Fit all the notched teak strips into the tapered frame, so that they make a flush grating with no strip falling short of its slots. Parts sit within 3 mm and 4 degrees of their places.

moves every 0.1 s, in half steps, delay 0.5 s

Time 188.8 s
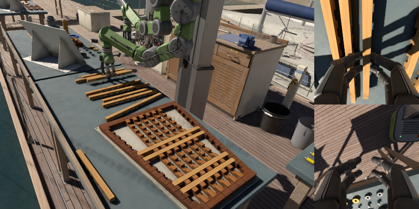C532 R451639708500600500527500404023t518481646i518519646m482519646r482481646e494594646 L437651572500600501559501419011t519513646i518486646m482486646r482514646e506605540

L502498499
hold
hold
L502498499
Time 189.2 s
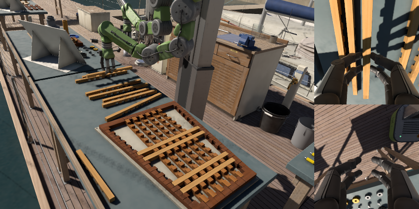C532 R451639708500600500527500404023t518481646i518519646m482519646r482481646e494594646 L437645572500600501559501419011t519513646i518486646m482486646r482514646e505602540

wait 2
L506496473
L508494444498500499500
L510492413
L511490395
L511492387498500499500
L511492387497500497500
L511492387
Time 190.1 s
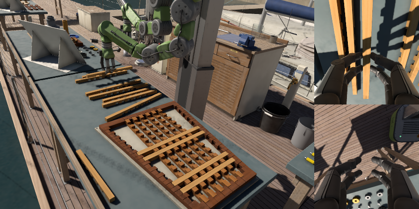C532 R451639709500600500527500404023t518481646i518519646m482519646r482481646e494594646 L437644571500600501559501419011t519513646i518486646m482486646r482514646e505602539

L511494387496500499500
L513496387496500499500
L514496385
L516496384496500499500
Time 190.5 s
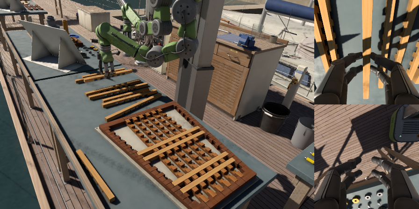C532 R451639708500600500527500404023t518481646i518519646m482519646r482481646e494593646 L439643550500600500559500419011t519513646i518486646m482486646r482514646e511602531

L520498385
L525496389496500499500
L531498390497500497500
L535498389
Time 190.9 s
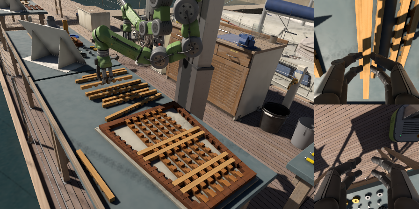C532 R451639708500600500527500404023t518481646i518519646m482519646r482481646e493594646 L441642527501600498559498419011t519513646i518486646m482486646r482514646e514601525

L541500391496500499500
L546500395496500499500
L552498398496500499500
L559498402496500499500
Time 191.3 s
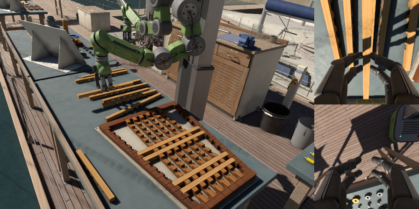C532 R451639708500600500527500404023t518481646i518519646m482519646r482481646e493594646 L445641504502600497559497419011t519513646i518486646m482486646r482514646e516600520

L564500406496500499500
L569502409497500497500
L575502413497500497500
L580500417
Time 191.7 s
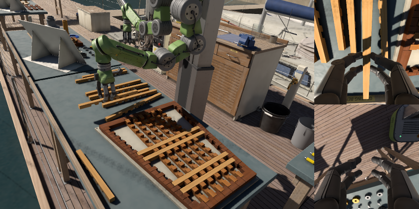C532 R451639708500600500527500404023t518481646i518519646m482519646r482481646e493594646 L453641481503600496558495419011t519513646i518486646m482486646r482514646e519599515

L583500422496500499500
L587502427
L591504430497500497500
L594502433497500497500
